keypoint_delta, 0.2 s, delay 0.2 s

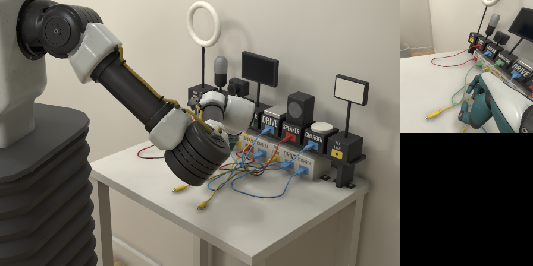R 22 734 1480, -36 93 5, 13 0 99, 11, tips 17 28 107, 17 66 108, 6 43 74, -10 40 66, -22 39 59. Base. Camera 809, 0 41 91, 100 -1 0

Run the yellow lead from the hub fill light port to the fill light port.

R475511503512501475493501474t500500500i500500500m500500500r500500499l500500501 B500500500
